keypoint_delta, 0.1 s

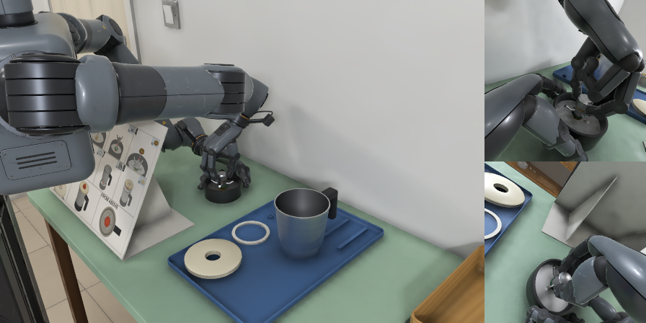R -73 556 1020, 0 100 0, -88 0 -47, 18, tips 18 29 123, 25 63 124, 6 64 124, -14 43 56. L -74 598 1045, 2 56 -83, -100 9 4, 96, tips 17 13 122, 29 -106 123, 6 -107 124, -13 -40 67. Base. Camera 618, -2 45 89, 100 4 0

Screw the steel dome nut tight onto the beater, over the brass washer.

R500501500487500493513500507t502517495i499492498m500491497r500500500 L499500495501500500501500500t500501499i500501501m500500500r500500500 B500500500
